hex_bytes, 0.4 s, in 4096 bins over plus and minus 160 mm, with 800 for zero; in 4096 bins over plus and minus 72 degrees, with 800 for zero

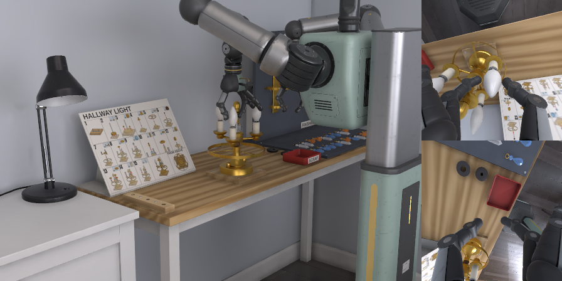R 318 416 2364, 1 100 0, 95 0 -32, 33, tips 0 -26 145, 23 103 129, 0 24 146, -23 100 132. L 77 385 2071, 1 100 8, -84 5 -53, 37, tips 0 29 145, 23 -102 129, 0 -26 147, -23 -103 129. Base. Camera 630, 0 23 97, 100 0 0

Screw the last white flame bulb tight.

800800800800800800BCE8008008008008008008008008008008008007FB8017F87FA8038E9C888007D4801800800800800834800800800800800800800
